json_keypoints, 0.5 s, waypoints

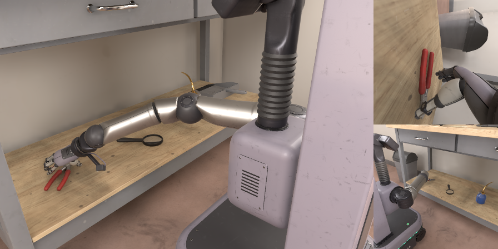R 676 185 31, 61 -20 -77, 36 93 5, 81, tips 12 -10 103, 18 89 104, 3 89 105, -11 90 102. Camera -202 554 592, 60 -67 -43, -75 -66 -2
{"arm": {"points": [602.8, 208.9, 123.4, 657.9, 138.2, 29.0, 694.4, 231.8, 33.9], "thumb": [12.5, -10.0, 103.4], "index": [17.8, 89.0, 104.3], "middle": [3.3, 89.3, 105.3], "ring": [-10.5, 89.8, 102.2]}}

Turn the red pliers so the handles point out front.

{"arm": {"points": [602.4, 204.8, 109.4, 659.0, 135.6, 15.0, 693.3, 229.9, 19.8], "thumb": [12.6, -9.7, 103.7], "index": [17.7, 88.6, 105.0], "middle": [3.4, 89.1, 105.3], "ring": [-10.4, 89.1, 102.2]}}
